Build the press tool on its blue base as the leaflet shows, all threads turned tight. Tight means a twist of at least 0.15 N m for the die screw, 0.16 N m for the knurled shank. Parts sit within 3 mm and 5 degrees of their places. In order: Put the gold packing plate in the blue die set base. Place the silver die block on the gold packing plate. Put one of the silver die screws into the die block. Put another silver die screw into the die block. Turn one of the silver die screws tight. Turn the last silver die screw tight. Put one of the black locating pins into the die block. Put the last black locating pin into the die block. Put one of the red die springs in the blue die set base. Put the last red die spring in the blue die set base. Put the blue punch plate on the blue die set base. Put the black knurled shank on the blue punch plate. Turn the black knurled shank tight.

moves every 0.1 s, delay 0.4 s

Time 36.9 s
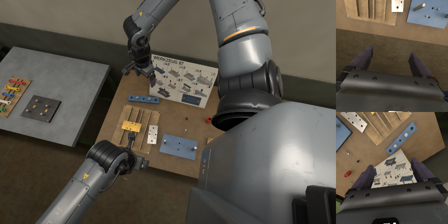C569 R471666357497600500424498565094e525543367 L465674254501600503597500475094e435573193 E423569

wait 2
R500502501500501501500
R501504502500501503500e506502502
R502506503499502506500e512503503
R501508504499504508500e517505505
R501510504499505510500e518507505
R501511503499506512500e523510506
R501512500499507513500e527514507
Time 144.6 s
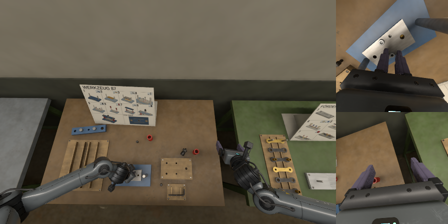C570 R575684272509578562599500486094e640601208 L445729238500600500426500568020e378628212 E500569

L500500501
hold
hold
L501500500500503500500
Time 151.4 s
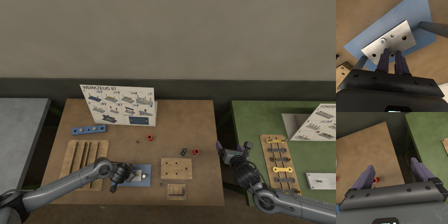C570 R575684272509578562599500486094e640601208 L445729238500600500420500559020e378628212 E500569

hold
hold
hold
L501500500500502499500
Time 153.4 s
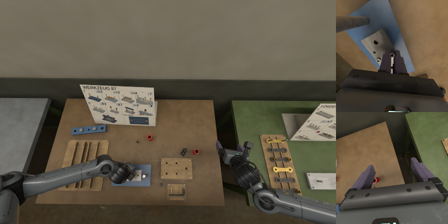C570 R575684272509578562599500486094e640601208 L445729238500600500568500574012e377623226 E500569

L501500500500553500500
L501500500500553500500
L501500500500553500500
L501500500500552500500e507492520
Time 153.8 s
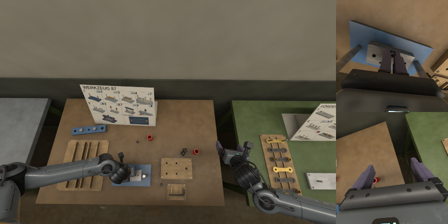C570 R575684272509578562599500486094e640601208 L445729238500600500600500502012e378620233 E500569

L501500500500551500500
L501500500500550500500
L501500500500546500500
L501500500500543500500
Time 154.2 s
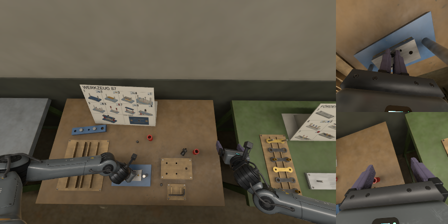C570 R575684272509578562599500486094e640601208 L445729238500600500570500429012e379617240 E500569

L501500500500540500500
L501500500500536500500
L500500500500531500500
L500500500500527500500
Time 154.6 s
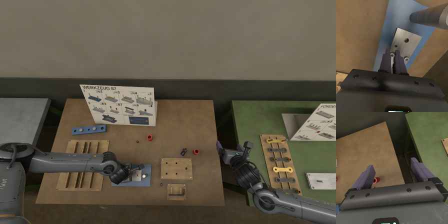C570 R575684272509578562599500486094e640601208 L445729238500600500506500400012e383613248 E500569

L500500500500521500500
L500500500500515500511
L500500500500508500500
hold
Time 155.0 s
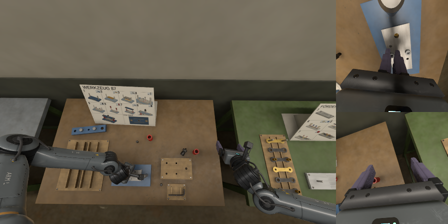C570 R575684272509578562599500486094e640601208 L445729238500600500456500410012e386611254 E500569

hold
hold
hold
L500496501500490500500
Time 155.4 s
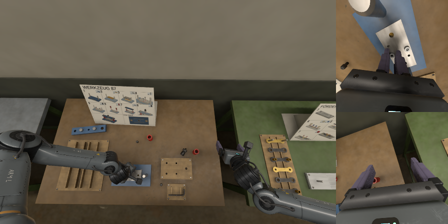C570 R575684272509578562599500486094e640601208 L445729238500600500440500420022e388610257 E500569

L500493502501479500500
L500492508504470498500
L501493516508463496505
L502495524511460495500
L503496528512460493510
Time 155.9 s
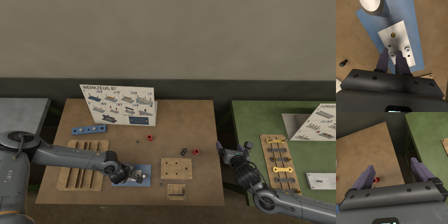C570 R575684272509578562599500486094e640601208 L445728239500600501449501414022e387609256 E500569

L503496530513461490500e488500484
L501495531513462488509
L502495531512462486500
L502495530511463484500
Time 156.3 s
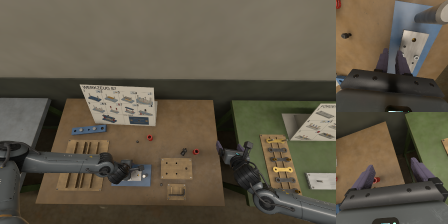C570 R575684272509578562599500486094e640601208 L446725247503599514503514401022e381610249 E500569

L503495530511464482500
L503496530511464480500
L503498530511466479500
L503501529510471480500
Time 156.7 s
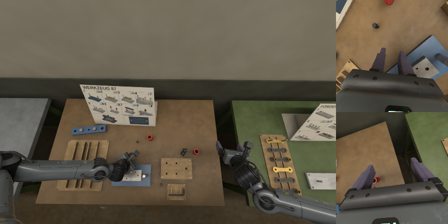C570 R575684272509578562599500486094e640601208 L447724260506594535561524424034e376611242 E500569

L503509523506482486500
L503515515503492494500
L502511508
hold
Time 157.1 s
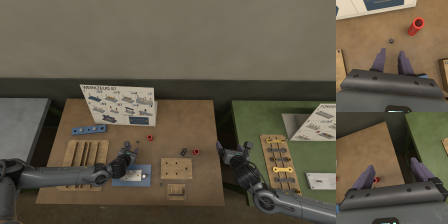C570 R575684272509578562599500486094e640601208 L447722273509584553595508470034e376616236 E500569

hold
hold
L501506505
L501512509
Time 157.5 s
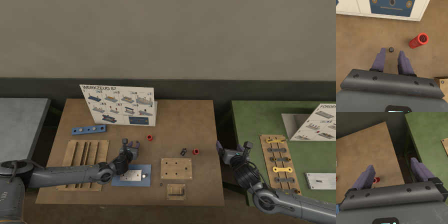C570 R575684272510578562599500485094e640601208 L448727279510581558598500482034e380621236 E500569

L502514510
L502513509
L502512508
L502509507
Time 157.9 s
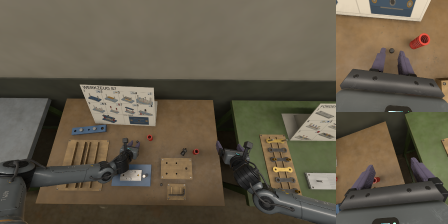C570 R575684272509578562599500486094e640601208 L448729280510581558598501482034e380621236 E500569

L501505504
hold
hold
hold
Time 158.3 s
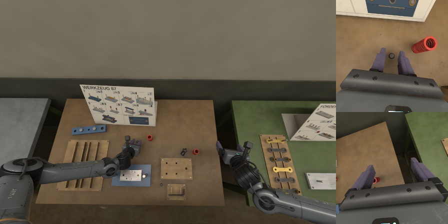C570 R575684272509578562599500485094e640601208 L449734284510581558598500482034e384624238 E500569

L500500500500500499466
hold
hold
hold
hold
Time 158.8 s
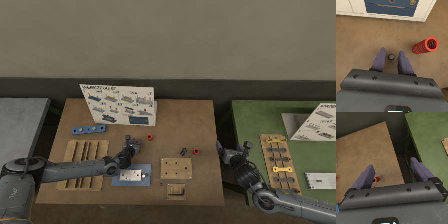C570 R575684272509578562599500486094e640601208 L449735285510581558598501482034e385625238 E500569

hold
hold
hold
L500488499e494492504
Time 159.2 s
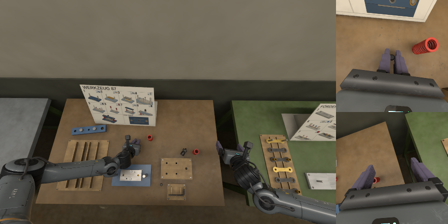C570 R575684272509578562599500486094e640601208 L449735285511581558598500482014e385625238 E500569

L502477494500501500500
L505474479500503501500
L510476460500504500500
L511479449500504500500
L510483446500504500500
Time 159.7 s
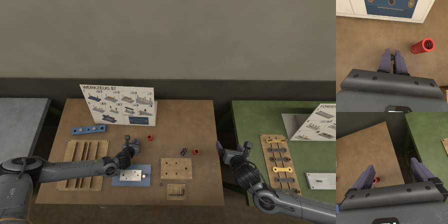C570 R575684272509578562599500486094e640601208 L450731285511581558598500482014e384623238 E500569

L509486444501503500500e500513477
L507489443501502500500e503518471
L504495443e504520466
L501501450e505519465
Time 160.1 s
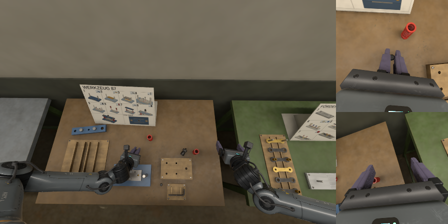C570 R575684272509578562599500486094e640601208 L454721267514581557597500476014e379620235 E500569

L500507466e506514476
L500512485
L500510496
L500506497
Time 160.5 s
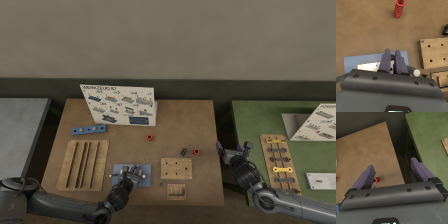C570 R575684272509578562599500486094e640601208 L456717242516581557596500473014e380627223 E500569

hold
L500501500
hold
L500500500
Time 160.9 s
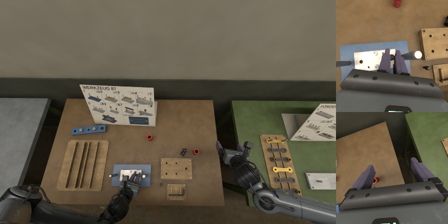C570 R575684272509578562599500486094e640601208 L456721235516580557596500474014e382631217 E500569

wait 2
L500501500
L500503500
L500505500
L500505500
L500505500
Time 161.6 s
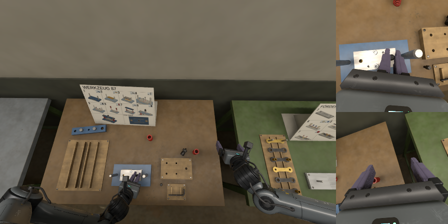C570 R575684272509578562599500486094e640601208 L456722235516581557596500474014e382632216 E500569

L500505500
L500505500
L500504500
L499504500
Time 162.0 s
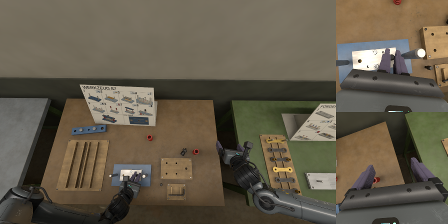C570 R575684272509578562599500486094e640601208 L456724235516581557596500474014e383632216 E500569

L499505500
L500505500
L500505500
L500504500
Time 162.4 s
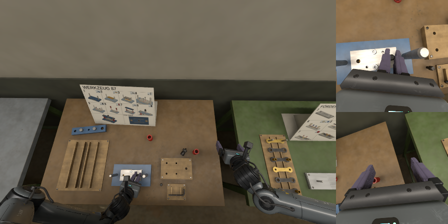C570 R575684272509578562599500486094e640601208 L456726235516581557596500474014e383633216 E500569

hold
L500500500
hold
hold
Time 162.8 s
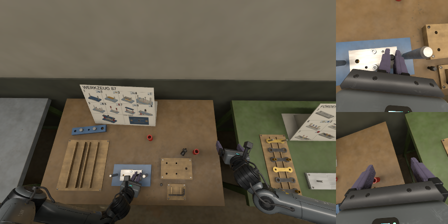C570 R575684272509578562599500486094e640601208 L456727235516580557596500474014e384633216 E500569

hold
hold
hold
L500500500500500500512
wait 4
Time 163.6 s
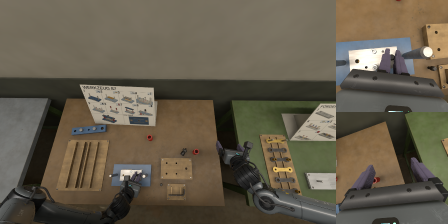C570 R575684272509578562599500486094e640601208 L456727235516581557596500474014e384633216 E500569

hold
hold
L499494497
L498485493
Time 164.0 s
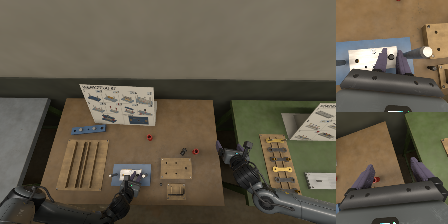C570 R575684272509578562599500486094e640601208 L456727235516581557596500474026e384633216 E500569

L498481481e493497484
L499484466500501500506e494500465
L509490457500506500500e499503464
L523497457499514500508
L538501470500522499500
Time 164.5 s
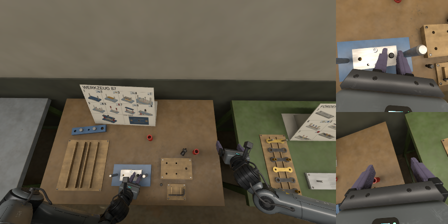C570 R575684272509578562599500486094e640601208 L455723233516581557596500474026e383632215 E500569

L546503485502529498500
L548505499503530498500
L544508508504527497500e511505531
L534511510503519497500
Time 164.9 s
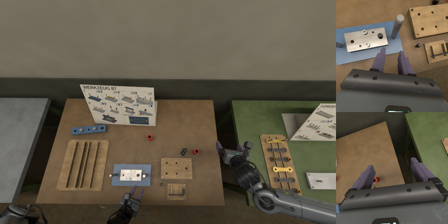C570 R575684272509578562599500486094e640601208 L462720215524581553591500459034e382633203 E500569

L520515509501509499500
L509512506500503500500
hold
L499501501
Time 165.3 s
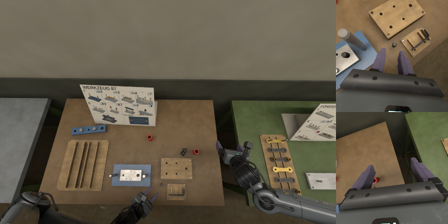C570 R575684272510578562599500485094e640601208 L482722215547577543567500426034e387636211 E500569

hold
hold
L502504502
L506510505
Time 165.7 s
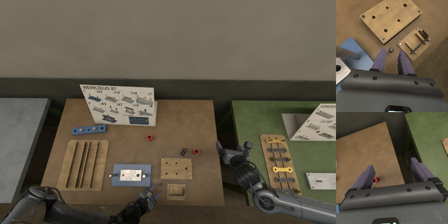C570 R575684272509578562599500486094e640601208 L486726217549577541563500423034e390638215 E500569

L509513507
L509513507500500499500
L507511507
L506510506
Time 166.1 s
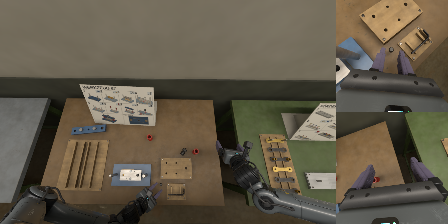C570 R575684272509578562599500486094e640601208 L486728218549577541564500423034e391638216 E500569

L504507504
hold
hold
L500500500500500500466
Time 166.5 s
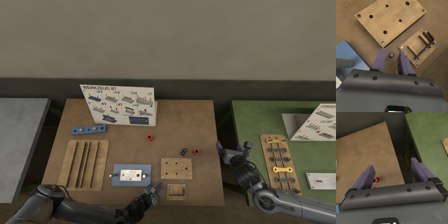C570 R575684272509578562599500486094e640601208 L490733221550576541564500423034e395641217 E500569

hold
hold
hold
hold
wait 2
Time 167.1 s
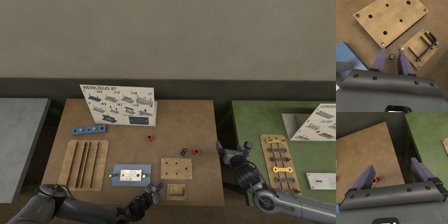C570 R575684272509578562599500486094e640601208 L491734222550576541564500423034e396641217 E500569

hold
hold
hold
L499487499
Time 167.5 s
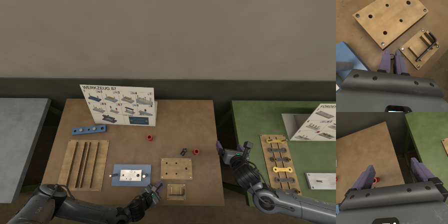C570 R575684272509578562599500486094e640601208 L491734222550576541564500423014e396641217 E500569

L496474497500498501500
L485464492499493501500
L473460486498489501500
L457468488497483502500e476486480
L445480494497478503500e478485479
L439491502499475502500
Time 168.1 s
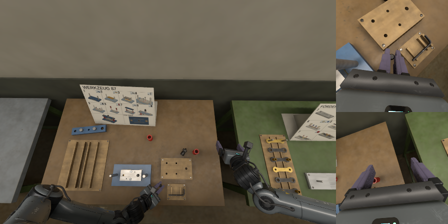C570 R575684272509578562599500486094e640601208 L489727221548577542566500424014e393640217 E500569

L437498508500473501500e479482474
L438500517502473501500e481482479
L441501525503473501500e484483483
L450505534504476500500e489488491
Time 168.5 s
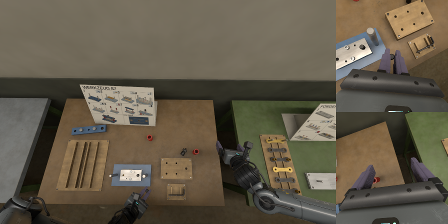C570 R575684272509578562599500486094e640601208 L466714217531580551586499450014e380631206 E500569

L460510535504480499500
L476513526503488499500
L490515513501495500500
L498511504
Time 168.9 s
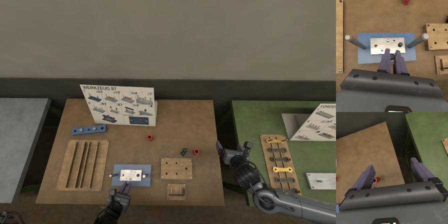C570 R575684272509578562599500486094e640601208 L443715225510579560599500483014e374625200 E500569

L500506501500499500500
hold
L500501500
hold
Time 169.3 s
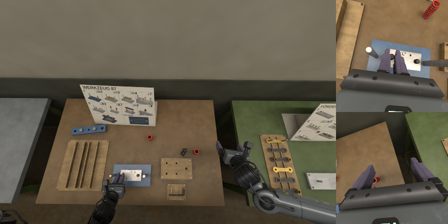C570 R575684272509578562599500486094e640601208 L434720235501577564600500499014e373624201 E500569

hold
hold
L500501500
L500503500
L500504500
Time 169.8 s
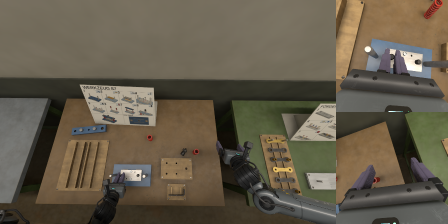C570 R575684272509578562599500486094e640601208 L434721235501577564600500499014e374625201 E500569

L500505500
L500505500
L500505500
L500505500500500501500
L500505500
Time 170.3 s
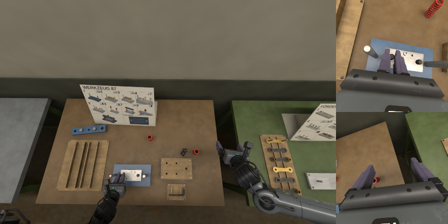C570 R575684272509578562599500486094e640601208 L434723235501577564600500499014e374626201 E500569

L500504500
L500504500
L500505500
L500505500
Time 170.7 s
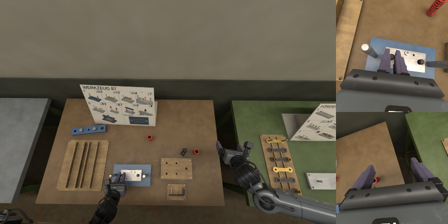C570 R575684272509578562599500486094e640601208 L434725235500577564600500499014e376627201 E500569

L500504500
hold
hold
L500500500500500500500
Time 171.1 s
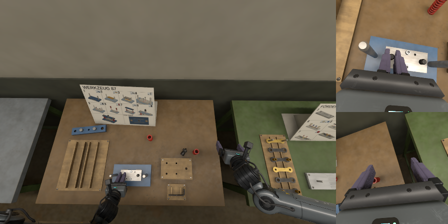C570 R575684272509578562599500486094e640601208 L434727235500577564600501499014e376628201 E500569

hold
hold
hold
L500500500500500500512
hold
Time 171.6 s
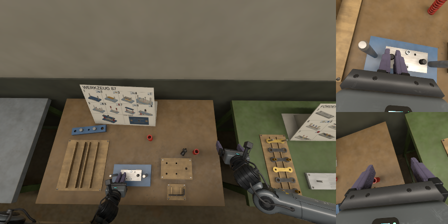C570 R575684272509578562599500486094e640601208 L434727235500576565600501499014e377628200 E500569

hold
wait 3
L500497499
L500488496
L505482501500501500505
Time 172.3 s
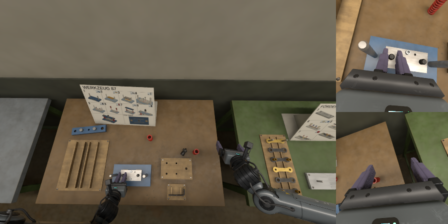C570 R575684272509578562599500486094e640601208 L434727235500576565600501499026e377628200 E500569

L516483517500503500500
L527488534500504500512
L532493543500504500500
L533496545500504499506
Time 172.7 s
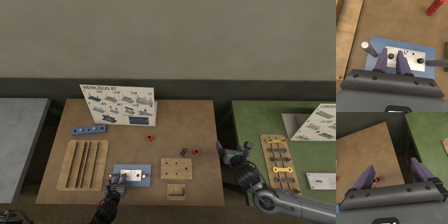C570 R575684272509578562599500486094e640601208 L434724234500576564600501499031e376627200 E500569

L532497546500505499500e511507526
L533497546500505500500
L533496547500505500500
L532498544499505500500
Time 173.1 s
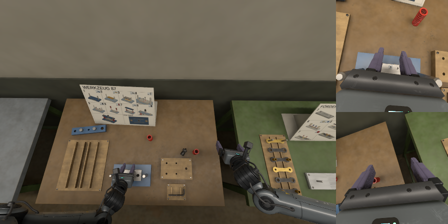C570 R575684272509578562599500486094e640601208 L446719249504576564600501493049e377628205 E500569

L529502542499504500500
L524506537500504500500
L514512525
L504513513
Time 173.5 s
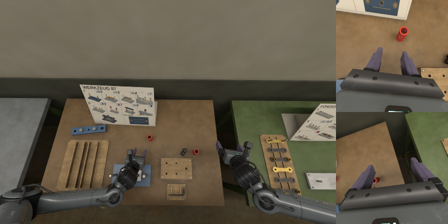C570 R575684272510578562599499485094e640601208 L460718270509576564599500486049e383632216 E500569

L501508504
L500502501500500499500
hold
hold
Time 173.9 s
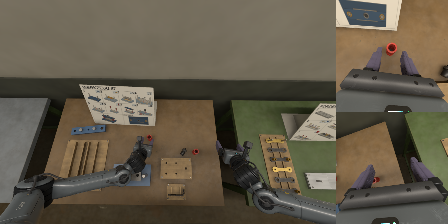C570 R575684272510578562599500485094e640601208 L469722284511577563598501482049e390636224 E500569

L501505504
L502511509
L502513511
L502513510
